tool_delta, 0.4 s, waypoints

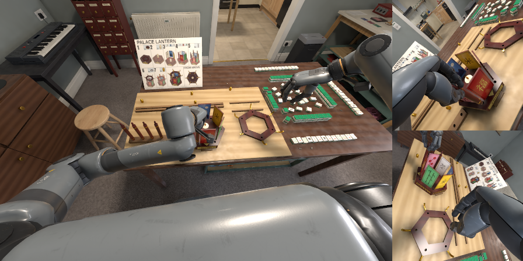R 380 380 392, 0 100 1, -90 -1 44, 11, tips 17 33 123, 25 60 125, 6 60 124, -13 40 67. L 10 447 298, 0 100 8, -38 7 -92, 5, tips 17 -37 123, 24 -57 124, 6 -60 125, -14 -43 56. Base. Head -8 58. Camera 647, 0 84 54, 100 0 0

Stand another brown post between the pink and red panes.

R500500500500500500499t500500500i500499500m500499500r500500500 L499497509500501500495t502482493i499508497m500510496r500501500 B500500500
